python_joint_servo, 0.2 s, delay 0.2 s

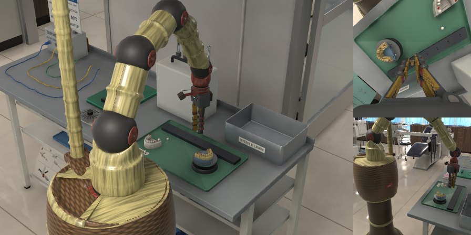R joints -36 37 32 74 0 36 45, 547 377 125, -1 -1 -100, 16 99 -1, 17. Torso joints 418. Base. Camera -417 -1181 1355, 41 74 -54, 88 -48 0
arm.servo_j([-0.628, 0.649, 0.565, 1.300, 0.001, 0.634, 0.787])
arm.gripper.move(0.017)
torso.move(0.418)
base.move(0.000, 0.000, 0.000)

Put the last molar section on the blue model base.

arm.servo_j([-0.576, 0.594, 0.598, 1.366, 0.002, 0.589, 1.556])
arm.gripper.move(0.010)
